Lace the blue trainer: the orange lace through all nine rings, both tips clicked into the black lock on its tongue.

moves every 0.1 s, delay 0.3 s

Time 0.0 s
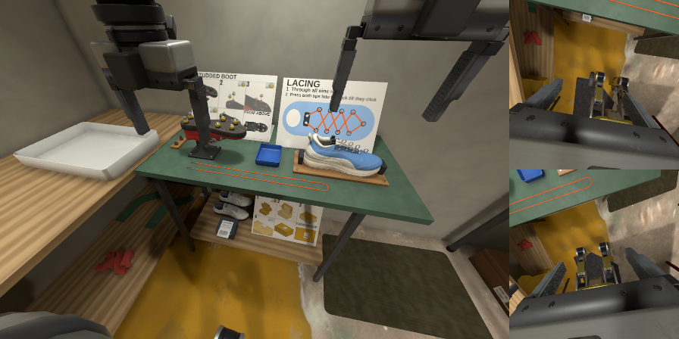C541 R545525309500600500596500474110e594483257 L467538314500600500597500474110e404483278 E515541

hold
R500497500 L500497500
R500491500e500491500 L500491500e500491500
R500483500e500482500 L500483500e500482500
R500476500e500477500 L500476500e500477500
R500473500e499477500 L500473500e501477499
R500476500e499478500 L500476500e500478499
R500478500e500479500 L500478500e500479500
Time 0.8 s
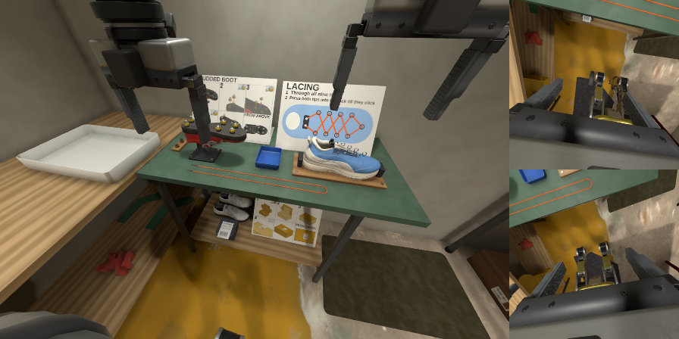C541 R545525309500600500596500474110e594483257 L467537314500600500597500474110e405483278 E515541

R500480500e500479500 L500480500e500479500
R500481500e500479500 L500481500e500479500
R500485500e502480500 L500485500e499481501
R500492500e502488500 L500492500e499488502
hold
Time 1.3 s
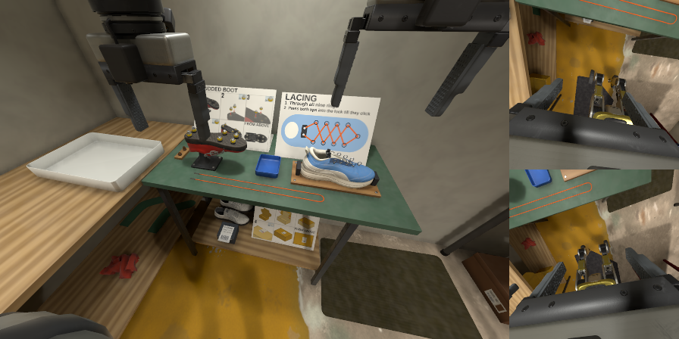C541 R545524309500600500596500474110e594483257 L467537314500600500597500474110e405483278 E515541

hold
hold
hold
hold
B501500495
B504500485
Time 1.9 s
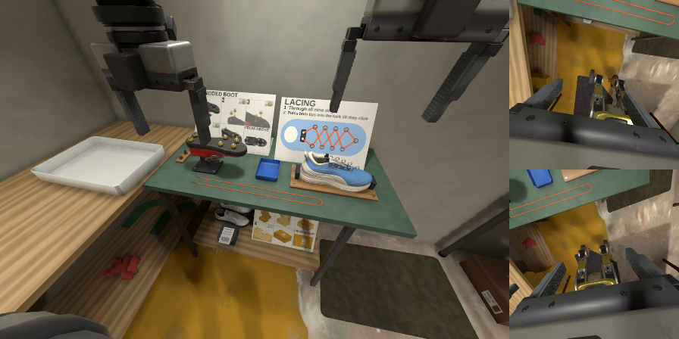C541 R545525309500600500596500474110e594484257 L467538314500600500597500474110e404483279 E515541

B507500473
B509500462
R501500500 L501500501 B512499452
R501500499 L501500500 B514499443
B516499435
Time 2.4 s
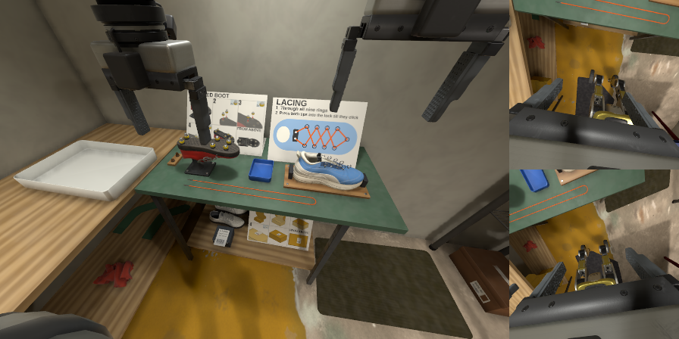C541 R545525309500600500596500474110e594483257 L467538314500600500597500474110e404483278 E515541

B517499428
B518499424
L501500500 B519499422
B520499421
B519498421
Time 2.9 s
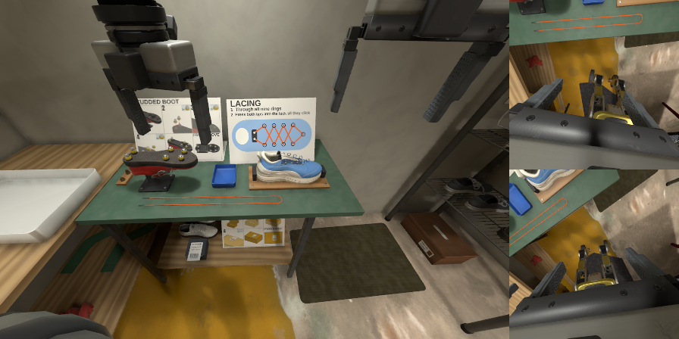C541 R545525308500600500596500474110e595484257 L467538314500600500597500474110e405483279 E515541

B518498423
B517499428
B516499434
B515499442
B512499451
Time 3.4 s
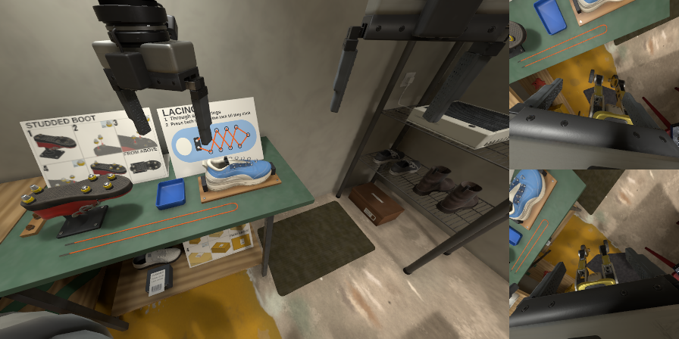C541 R545525309500600500596500474110e594484257 L467538314500600500597500474110e405483279 E515541

B509500460
B507500471
L498499499 B504500483
R499500501 L498500500 B504500494
B512500499
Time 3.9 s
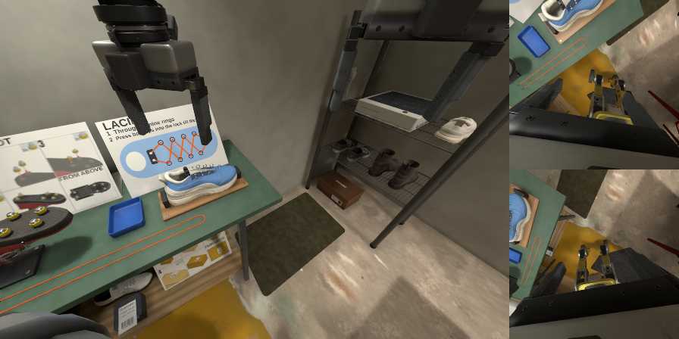C541 R545525309500600500596500474110e594484257 L467538314500600500597500474110e405483279 E515541

B527500501
B542500500
B551500500
B553500500
B548500500
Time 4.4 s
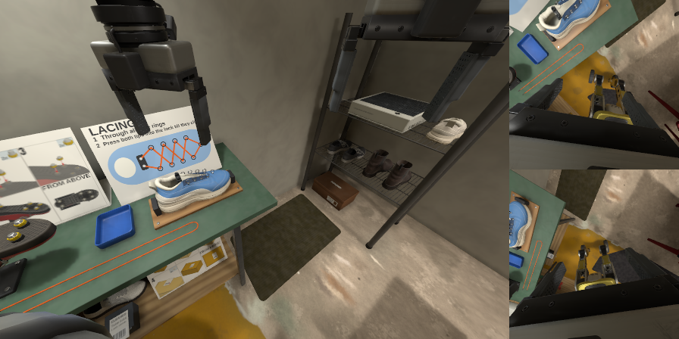C541 R545525309500600501596500474110e595484258 L467538314500600500597500474110e404483279 E515541

B537500500
B520500500
B506500504
B502500515
B506500532
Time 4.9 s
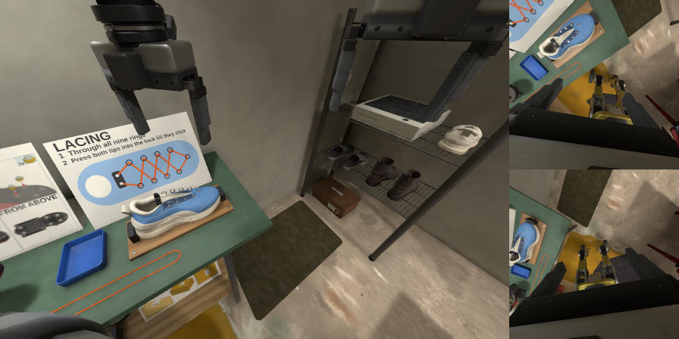C541 R545526309500600500596500474110e594483256 L467538314500600500597500474110e404483277 E515541

R499501502 B512501548
R499501503 L499501502 B516501560
B518501567
B518501569
R500500500 B517501566
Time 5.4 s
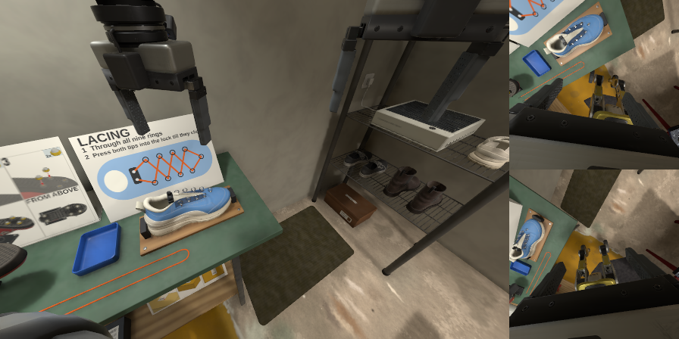C541 R545525309500600500596500474110e594483257 L467538314500600500597500474110e404483278 E515541

B515501559
B512500547
B508500532
B504500515
R502500499 L502500500
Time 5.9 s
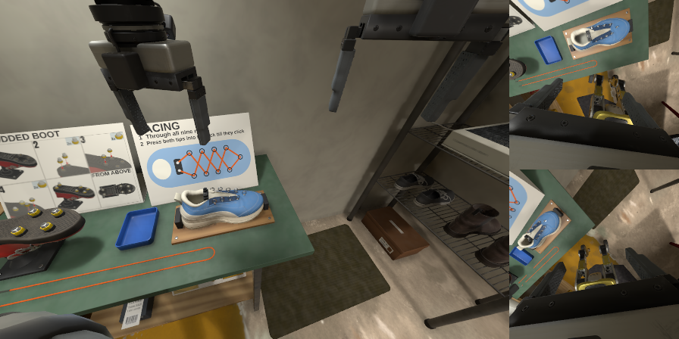C541 R545525309500600500596500474110e594483257 L467538314500600500597500474110e404483278 E515541

R501500499 L501500500
hold
hold
hold
hold
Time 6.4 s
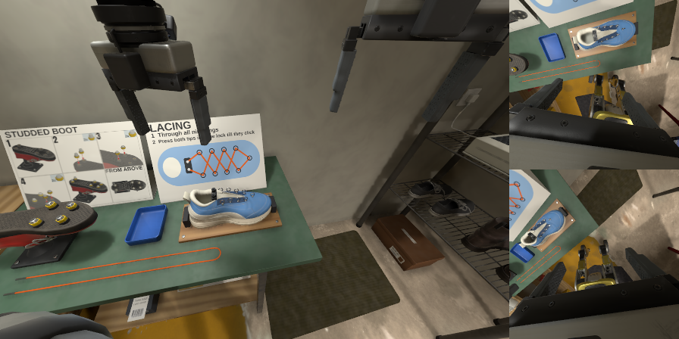C541 R545525309500600500596500474110e594484257 L467538314500600500597500474110e404483279 E515541

hold
E513504
E534511
E552516
E552516
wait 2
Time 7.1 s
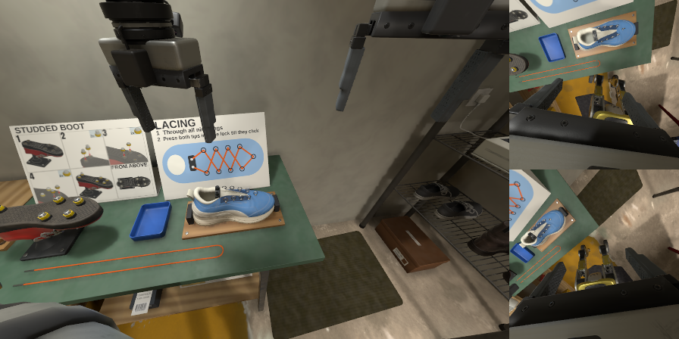C542 R551525305500600500594500467110e596483251 L474538317500600500594500467110e408483286 E520542

hold
hold
hold
hold
hold
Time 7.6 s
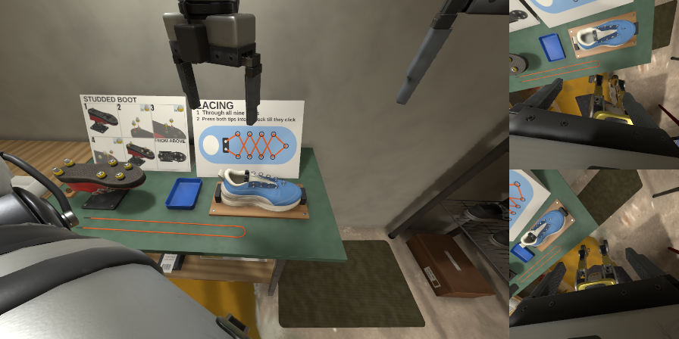C545 R562524298500600500588500453110e598482236 L487537321500600500588500453110e418482300 E528545

hold
R498501500500501502500
R493504500499503505500
R487507500499505510500
R482508500498507514500e506506500
R476508500497510519500e508507499
R471508500495513523500e510510500
R467505501493517526500e512514500
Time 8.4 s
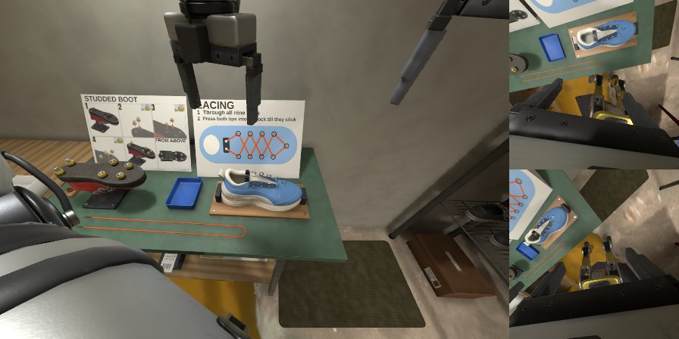C545 R558526298490599499585508448110e600484237 L487537321500600500588500453110e418482300 E529545

R465500502490520530500e513516499
R464494504487524533500e515518498
R466487508483528536500e516520497
R472481513478530538500e516521496
R480477519472532540500e516523496
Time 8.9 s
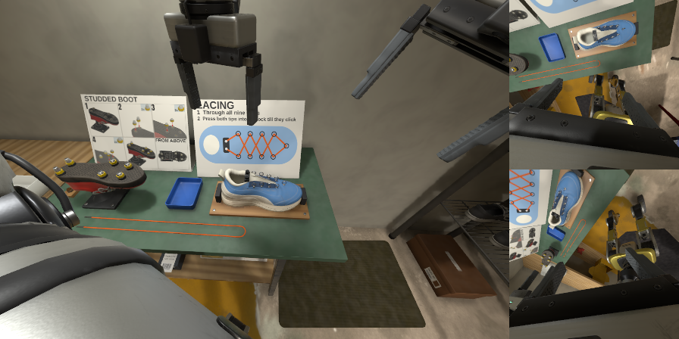C545 R542528298445584497555533423110e607491236 L487537321500600500588500453110e418482300 E528545

R490474526467534541500e517525494
R503476533463535542500e516526493
R517482539458535542500e515526491
R530493543454535543500e515526488
R540507544452534543500e514526488
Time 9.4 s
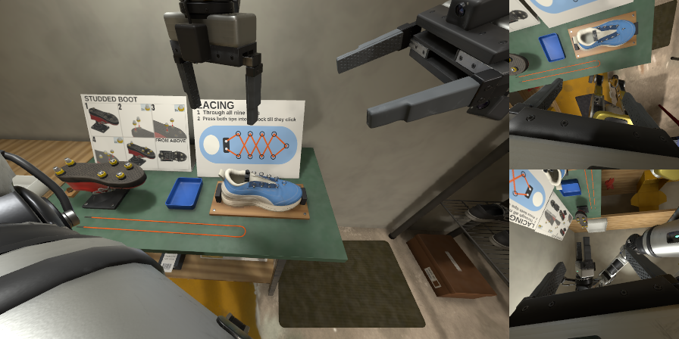C545 R531517308406530515484500401110e615503234 L487537321500600500588500453110e418482300 E528545

R548523541450532543500e512525488
R552538535449530542500
R552552526449529541500
R549564514450527540500
R543572502451525538500
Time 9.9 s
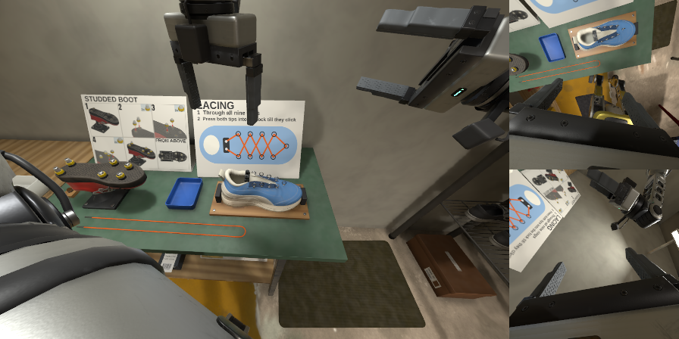C545 R550520330424495565474410464110e621516228 L487537321500600500588500453110e418482300 E528545

R535574492453524535500
R526573482456522532500e504516487
R518569474459520529500e504515486
R511562469463517526500e502512488
R505552468467515522500e502510490
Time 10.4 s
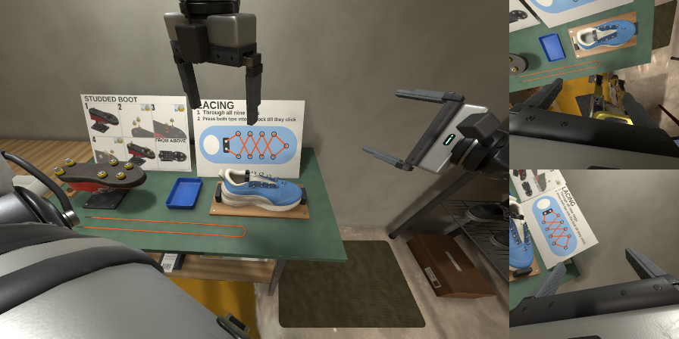C545 R572556333457527586544423546110e625526220 L487537321500600500588500453110e418482300 E528545

R501543469471513518500
R499533472476510514500
R497527476482507511500
R497517483487505508500
R498509490493503504500
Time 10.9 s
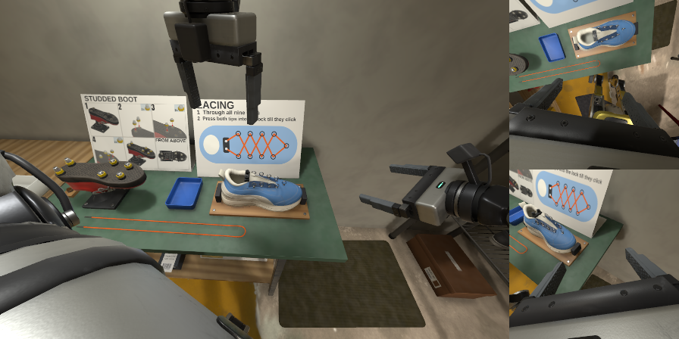C545 R577585317462560570581485557110e626532214 L487537321500600500588500453110e418482300 E528545

R499503496497501502500
hold
hold
hold
hold
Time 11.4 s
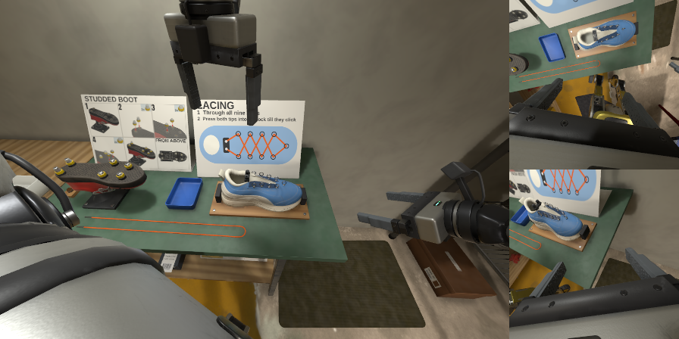C545 R575591310459567562585503552110e626533213 L487537321500600500588500453110e418482300 E528545

L499500501
L497500504501501500500
L495501507501502500500e498499496
L492501509501502501500e498497493
L490501511502503501500e497496493
L488501513503504501500e495497492
L484501515503504501500e494497491
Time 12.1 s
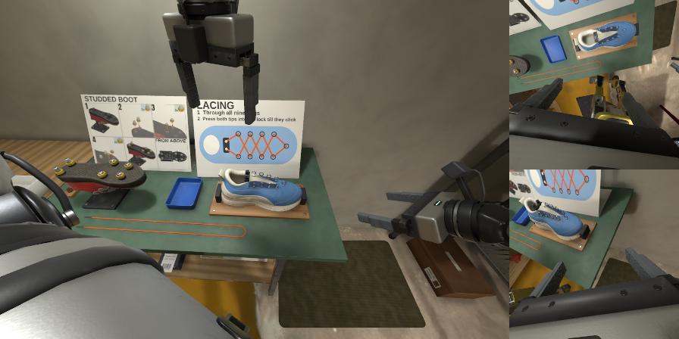C545 R575591310459567562585503553110e626532213 L486537323500600501587501451110e417481299 E528545

L481501518503505502500e494497489
L477501519503505502500e493496488
L474501520503506502500e492496486
L470500521504506502500e491497485
L465501521504506503500e490498483
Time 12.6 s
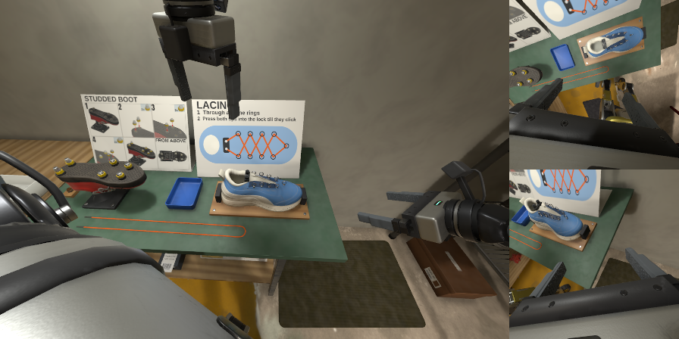C545 R575591310459567562585503553110e626532213 L478537331498600506583505445110e414480294 E528545

L461501520504507503500e489498482
L457501519503508503500e489499481
L453502517503508504500e489500480
L449503515503508504500e488501479
L446504511503508504500e487502478
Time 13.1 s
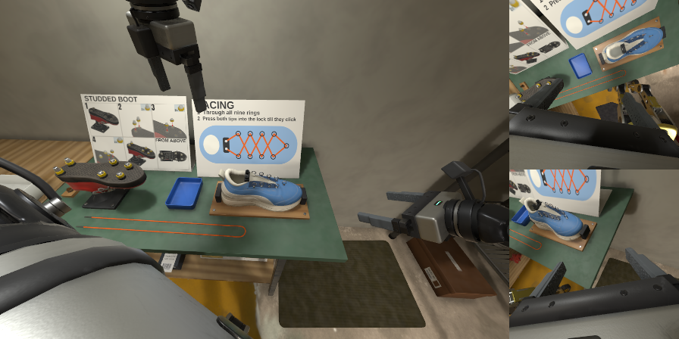C545 R575591310459567562585503553110e626532213 L459538341495599513575512435110e408479285 E528545

L443506508502508504500e487504478
L441508504501508505500e488505478
L440510499500509505500e487506478
L440513494499509504500e487508478
L441517491499510503500e487510478
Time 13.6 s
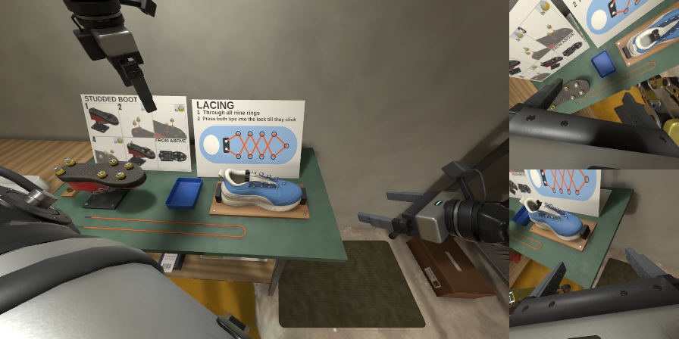C545 R575591310459567562585503553110e626532213 L431541348492598518564519425110e401481273 E528545

L442521487498510504500e488512478
L445523482497510503500e488513479
L448526478497510503500e489514479
L452529476496511502500e489514480
L457531473495511501500e490515482
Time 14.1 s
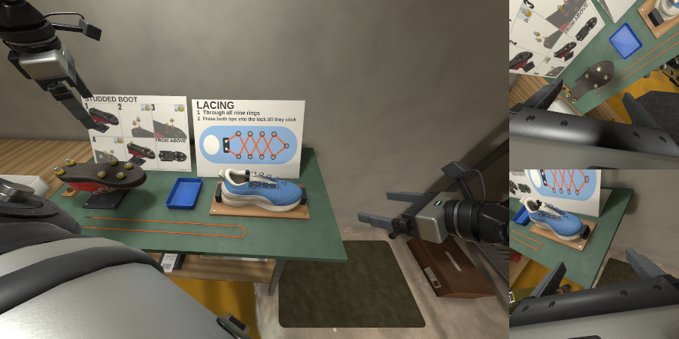C545 R575591310459567562585503553110e626532213 L400550343489598517548521415110e394487261 E528545

L462533472495511501500e491516483
L467534471495511500500e492517484
L472535471495511499500e492517485
L476535471496511499500e493516486
L481534472496510499500e494515488
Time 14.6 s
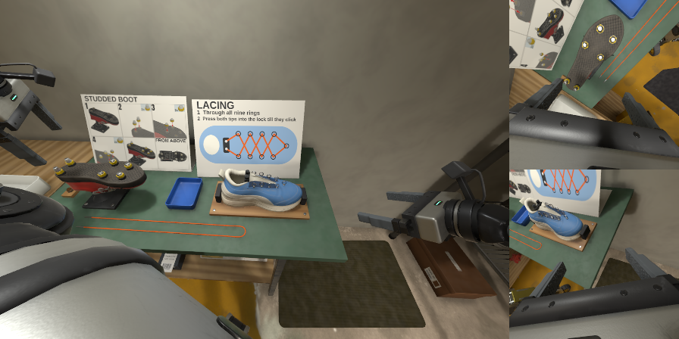C545 R575591310459567562585503553110e626532213 L376566329490599512529514406110e389496252 E528545

L485532473495510499500e495515490
L489530476496510498500e496514491
L492527478496509498500e497512491
L494524480497508498500e497511493
L496521483497507498500e497511495
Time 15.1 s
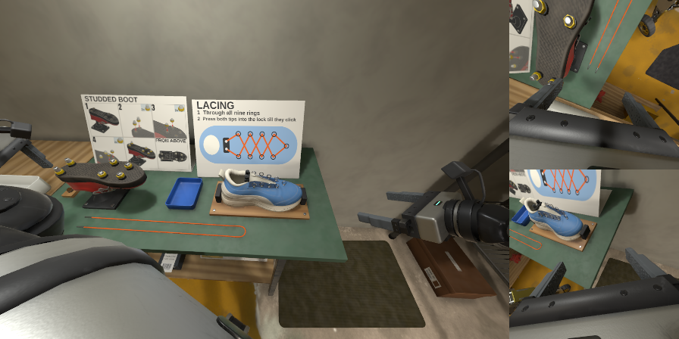C545 R575591310459567562585503553110e626532213 L366584314495600505510506401110e386505245 E528545

L497518486498506498500
L499514489498504499500
L499509491499503499500
L500506495499502499500
hold
